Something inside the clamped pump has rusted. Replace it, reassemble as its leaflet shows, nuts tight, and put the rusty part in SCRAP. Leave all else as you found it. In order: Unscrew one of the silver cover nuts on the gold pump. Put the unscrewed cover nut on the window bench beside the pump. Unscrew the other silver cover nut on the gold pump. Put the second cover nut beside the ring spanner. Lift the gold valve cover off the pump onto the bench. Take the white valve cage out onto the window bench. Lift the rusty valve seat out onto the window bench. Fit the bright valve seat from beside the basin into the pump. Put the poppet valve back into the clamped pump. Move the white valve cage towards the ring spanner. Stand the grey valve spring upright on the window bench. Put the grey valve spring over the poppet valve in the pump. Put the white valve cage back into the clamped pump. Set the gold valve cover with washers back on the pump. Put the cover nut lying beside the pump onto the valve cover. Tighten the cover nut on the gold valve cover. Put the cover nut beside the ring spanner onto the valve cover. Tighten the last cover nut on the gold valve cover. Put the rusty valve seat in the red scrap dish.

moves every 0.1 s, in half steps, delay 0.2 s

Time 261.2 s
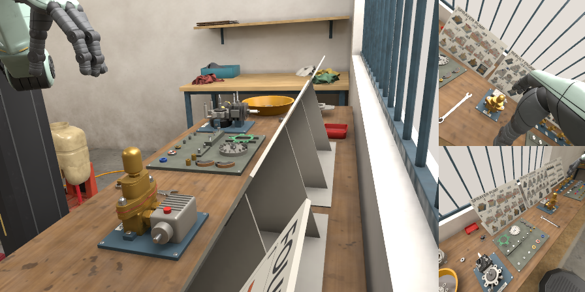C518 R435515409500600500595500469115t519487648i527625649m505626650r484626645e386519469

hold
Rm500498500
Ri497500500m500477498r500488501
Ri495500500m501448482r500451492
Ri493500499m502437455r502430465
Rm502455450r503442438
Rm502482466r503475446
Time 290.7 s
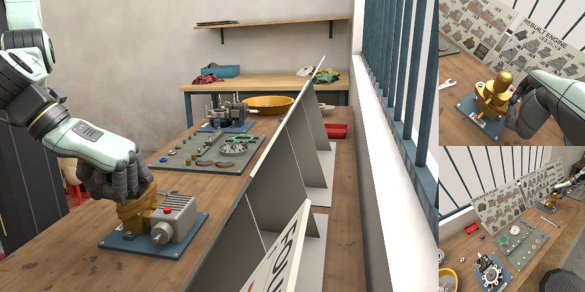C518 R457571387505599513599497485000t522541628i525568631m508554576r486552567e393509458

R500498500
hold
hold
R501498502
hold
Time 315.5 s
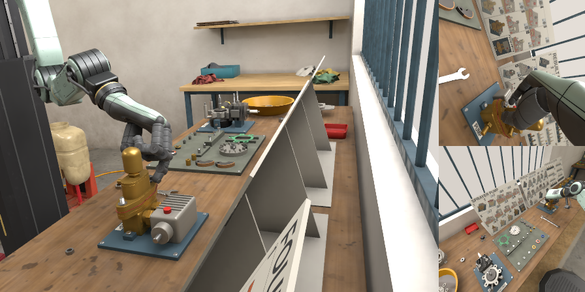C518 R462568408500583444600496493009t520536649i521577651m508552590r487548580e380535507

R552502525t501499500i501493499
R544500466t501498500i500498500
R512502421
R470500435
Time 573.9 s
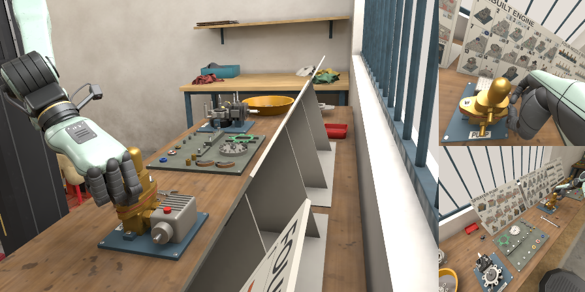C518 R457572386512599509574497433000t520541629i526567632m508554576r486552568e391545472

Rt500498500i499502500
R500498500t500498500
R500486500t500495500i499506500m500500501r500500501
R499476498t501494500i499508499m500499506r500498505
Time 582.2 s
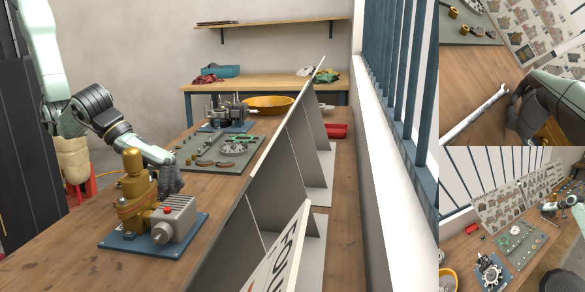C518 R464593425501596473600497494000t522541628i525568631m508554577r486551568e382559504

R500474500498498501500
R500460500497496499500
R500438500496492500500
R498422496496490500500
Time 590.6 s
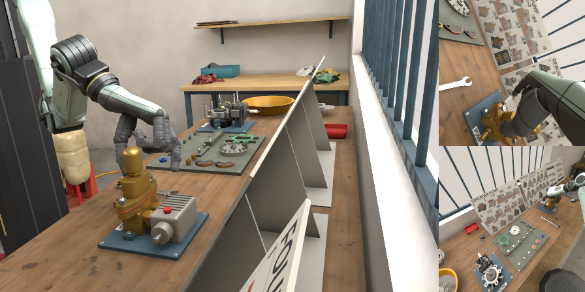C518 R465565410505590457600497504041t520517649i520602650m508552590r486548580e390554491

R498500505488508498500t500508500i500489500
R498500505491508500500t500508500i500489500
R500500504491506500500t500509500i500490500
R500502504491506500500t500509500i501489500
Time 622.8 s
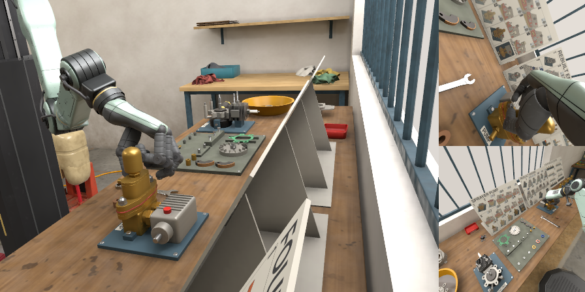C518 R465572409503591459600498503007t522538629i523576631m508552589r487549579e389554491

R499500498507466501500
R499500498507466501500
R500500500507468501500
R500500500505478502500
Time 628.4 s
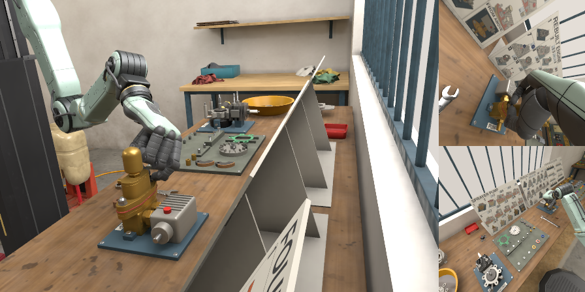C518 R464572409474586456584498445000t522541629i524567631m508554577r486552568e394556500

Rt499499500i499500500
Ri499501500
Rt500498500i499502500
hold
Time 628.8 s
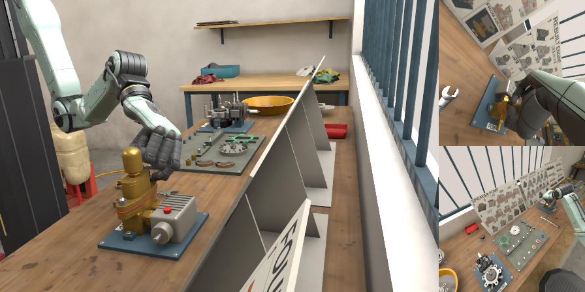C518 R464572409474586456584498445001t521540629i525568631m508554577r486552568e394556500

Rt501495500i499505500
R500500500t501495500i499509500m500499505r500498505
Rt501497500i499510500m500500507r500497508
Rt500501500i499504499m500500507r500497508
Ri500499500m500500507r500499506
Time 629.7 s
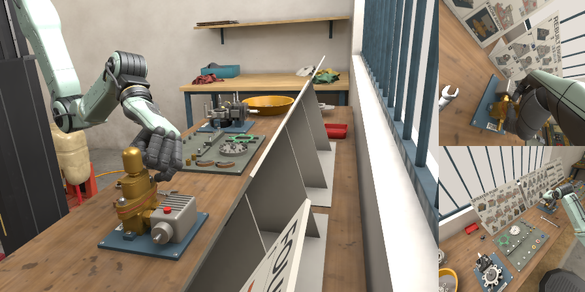C518 R464572409474586456584498446009t522537629i523576631m508553588r486549579e393556500

R498498501507464497500t500499500i500499500m499500501r500500501
R497498499507464497500t500502499i500497499m500500499r500500499
R497500499507464497500t500499501i500502501m500500501r500500501
R500500500507464497500t500499501
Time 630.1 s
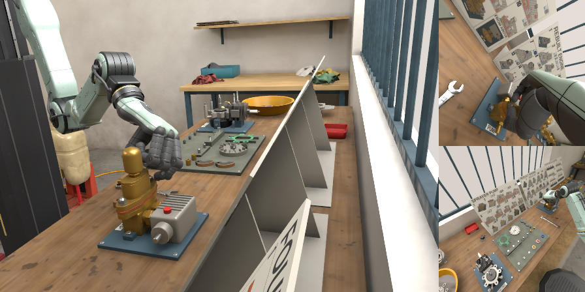C518 R464572409485588455594498465005t522538628i524574630m508552589r486549579e390556498

R500500500508464499500
R499500498508464499500
R499500498508464499500
R500500500506464499500
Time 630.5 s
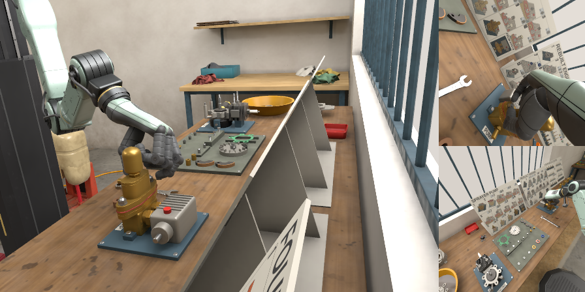C518 R465572409498590457600498492007t522538629i524575631m508552589r486549580e389555493

R500500500507464501500
R499500498507464501500
R499500498507464501500
R498500501507468501500
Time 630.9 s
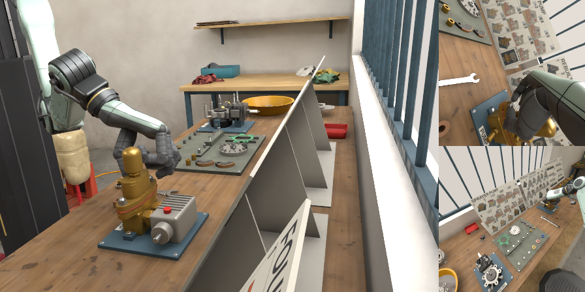C518 R465572409509592463598498520007t522538629i524575631m508553589r486549580e390552486

R500498500505480502500
hold
hold
hold
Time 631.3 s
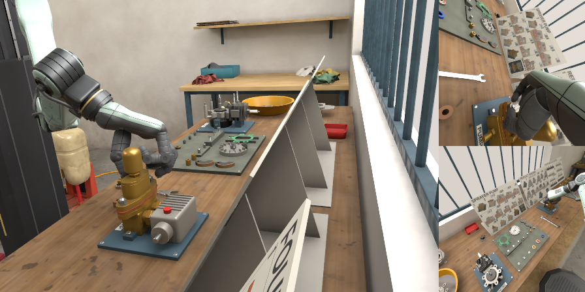C518 R465572409515594469592498539007t523538629i524575631m508553589r486549580e392549481

Rt499502500i500498500
Rt499505500i500495500
Ri500495500
Ri501495500
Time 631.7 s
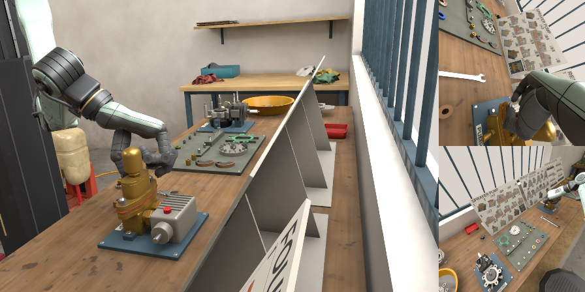C518 R465572409515594469592498538004t523539629i524573631m508553589r486549580e392549480

Rt500498500i501495500
Ri501495500
Rt500500499i500499499
Rt500505498i500497498m500500499r500500499
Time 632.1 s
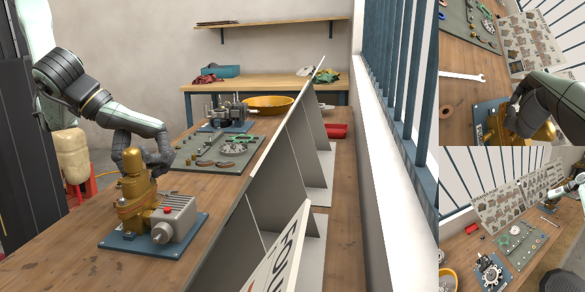C518 R466572409515594469592498538001t523540629i525567631m508553589r486549580e392549481

Rt500506498i501496498m500500497r500500497
Ri501496498
Ri501495498m500500496r500500497
Rt500505498i501494497m500500496r500500497
Rt500506498m500500496r500500497
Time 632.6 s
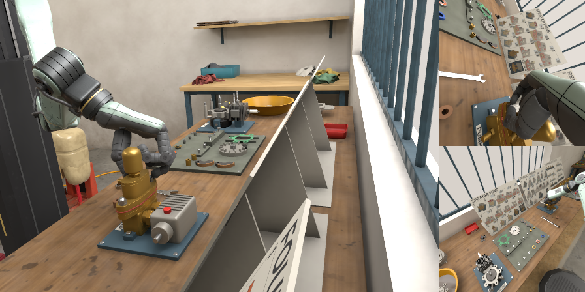C518 R466572409515594469592498538000t523541629i525568631m508553587r486549577e392549480

Rt500507497i501493496m500500497r500501497
hold
Rt500508497i501492496m500500498r500501498
Ri501491495m500500497r500501497
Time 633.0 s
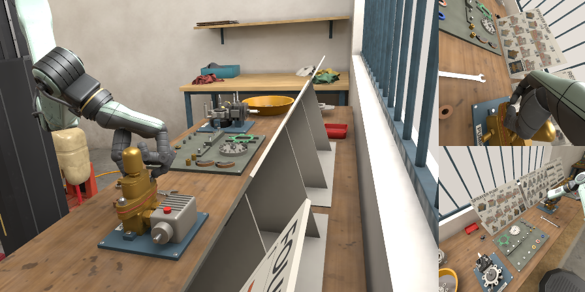C518 R465572409515594469592498538000t523541629i525567631m508553582r486550573e392549480

Rt501509496m500501497
Ri502490495
Rt501510495i502490494r500501499
R500502500t501511495i502489494m500500499
R500504500r500500499
Rt501512495i502488493m500500499r500500499
hold
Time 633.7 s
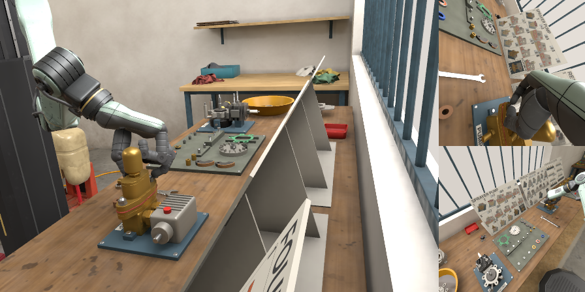C518 R465572409515594469592498538000t522541629i524568631m508554577r486551569e392549481

Rt502513494i503487492
R500504500500502500500i503486492m500500501r500500501
R500504500497514499500t502514493
R500504500495528498500t501515493i501485491r500499501
R501504502495534498500m500500501
R499506503496534500500t501516492i500485490
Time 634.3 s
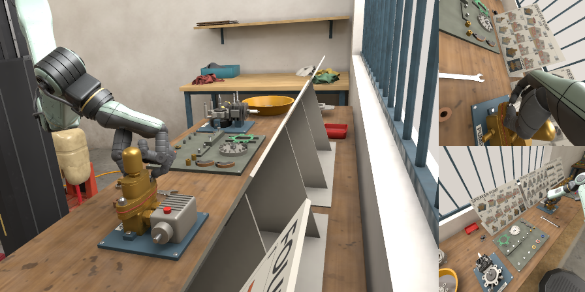C518 R465572409512593466596498528000t523541629i528567631m508554578r486551570e391551484

R501506502494534501500
R500506500494536501500t503517491i500484489
R501504497493536499500
R500504496491534500500
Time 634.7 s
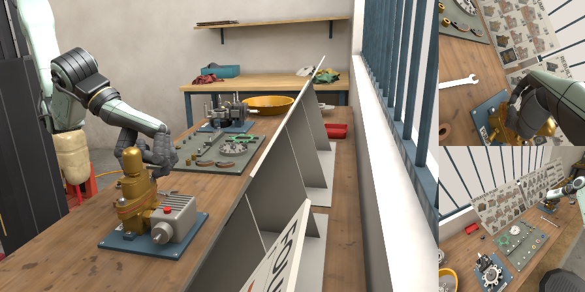C518 R465572409502592460600498502000t520542629i525568631m508554579r486550570e390554491

R500504496492534501500t505519490i504482488m500500499
R500504496494534501500
R500504496494534501500
R500504496493536503500t505520489i504480487m500500499r500501499
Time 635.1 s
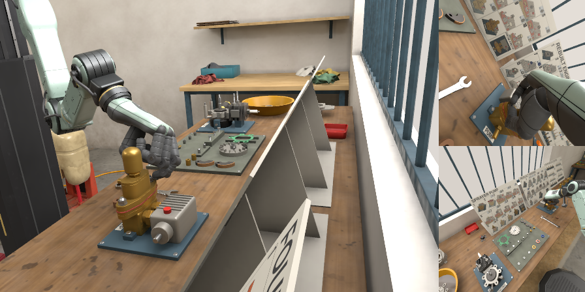C518 R465572409491590457597498476000t521541629i525568631m508554578r486550570e390556497

R501504497491536504500
R499504498491534504500t505521488i504480486m500500499r500501499
R498504496491534504500
R498504496492536506500t506522487i504478485m500500499r500500499
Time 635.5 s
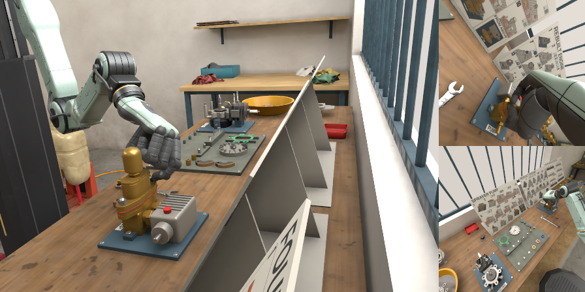C518 R464572409477587456588498452000t520541629i525568631m508554577r486551569e392556500

R498504496492536506500
R498504496493532505500
R498504496495520504500
hold
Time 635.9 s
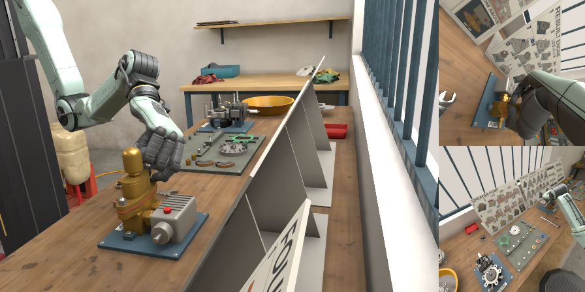C518 R464572409463583459573498432000t520541629i525568631m508554576r486551568e398554500

hold
R499500498500500500500
hold
hold
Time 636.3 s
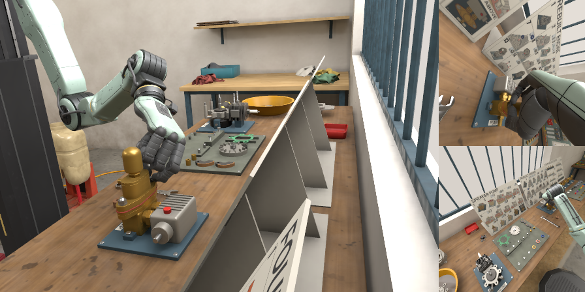C518 R464572409461583459571499430000t520541629i525568631m508554576r486551568e399554500

hold
R500500500500500500500t507523487i504479485
hold
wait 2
Rt507522488i504480486
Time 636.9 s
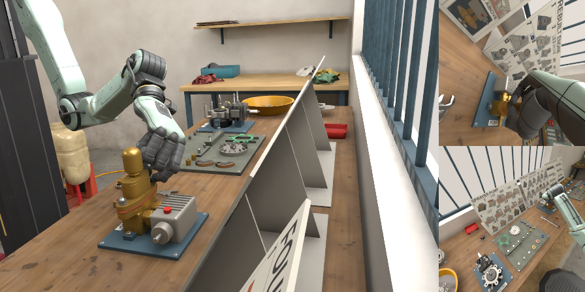C518 R464572409462583459572499430000t520541629i525568631m508554576r486551568e399554500

Rt504511495i502489494
Rt500499500i500499500
Ri500501500
Rt500499500
Rt500498500i500502500
Rt500498500i500502500
Rt500495500i499506500m500500501r500499501
Rt501496500i498508499m500499506r500498506
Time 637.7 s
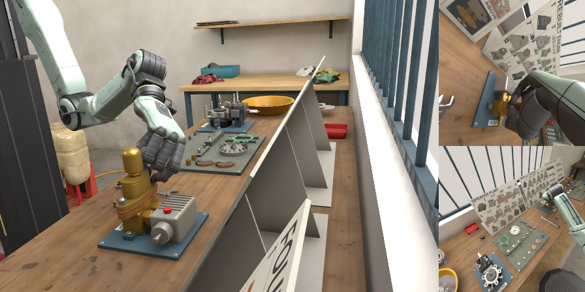C518 R464572409462583459571499430002t520540629i525569631m508554576r486551568e399554500

Rt502498500m500500507r500499506
Ri500502500m500500507r500499507
Rt501501500m500500507r500499506
Ri500499500
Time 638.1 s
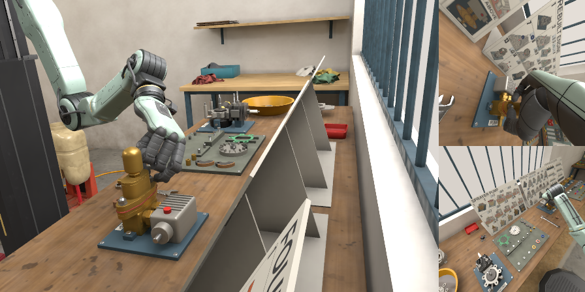C518 R464572409462583459571499430010t522536629i523577630m508553583r486550574e399554500

R499500498501494497500m500500504
R497500497502482495500r500500501
R496500500505472496500r500500501
R496500500507468495500
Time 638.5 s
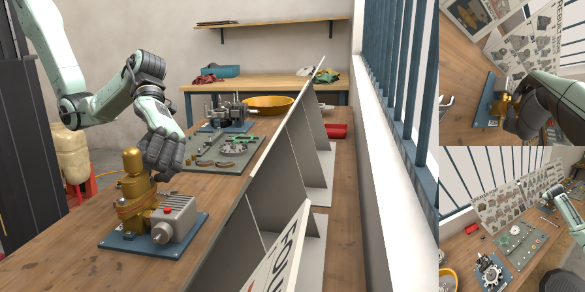C518 R464572409464583458574498433008t522537629i524576631m508553589r486549579e397555500

R497500499508468494500
R498502501508470494500
R498500501507470497500
R497500499507468497500
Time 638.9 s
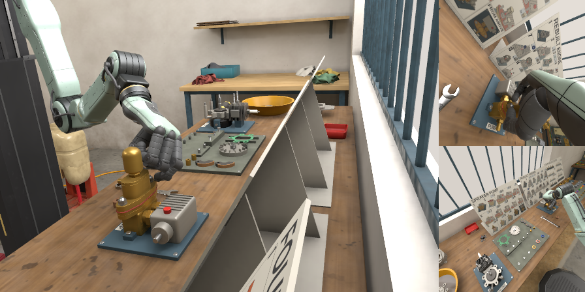C518 R464572409478587455588498452008t522537629i523576631m508553590r486549580e392556499

R499500498507468497500
R500500500507468497500
R500500500506470498500
R498500501506470499500
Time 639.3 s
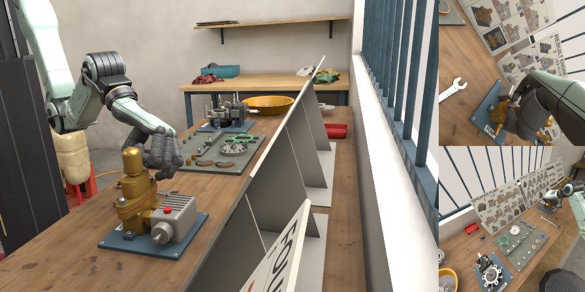C518 R465572409490589456597498475008t522537629i523576631m508553590r486549580e390556497

R500498500504478500500
R499498498502490499500
hold
hold
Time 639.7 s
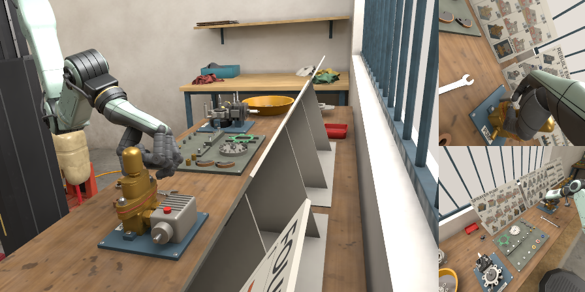C518 R465572409499591457600498494008t522537629i523576631m508553590r486549580e389555494

hold
R500500500503488501500t500499500
R500500500504476500500t500502499i500497499m500500499r500500499
R499500498506472499500t500501500i500499500m499500500r500500501
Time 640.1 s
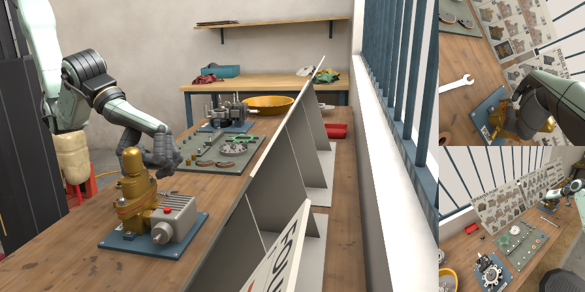C518 R465572409501591458600498498008t522537629i523576631m508553590r486549580e389554493

R500500500506470499500t500502499i500498499r500500499
R500500500507470501500t500500501i500501500r500500501
R500500500505470502500
R499498498504472500500t500499500
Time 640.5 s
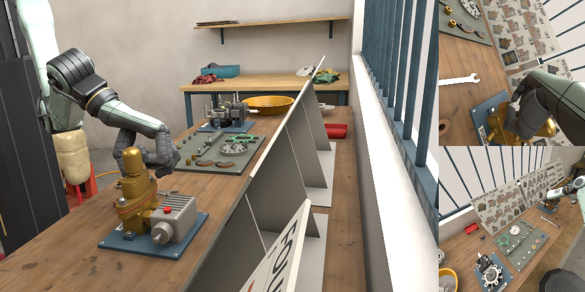C518 R465572409509593464598498520006t522538628i524574630m507553589r486549579e390552486

R500500500504474500500
R498500501504484500500
R500500500503494501500
hold
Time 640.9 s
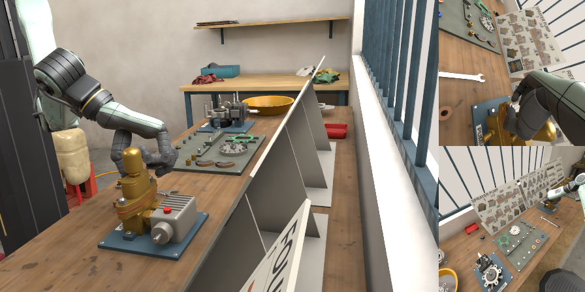C518 R465572409515594468593497538007t522537628i524575630m507553589r486549580e391549481

hold
R500500500t500502500i500499500
Rt500505500i500496500
hold
Ri500495500
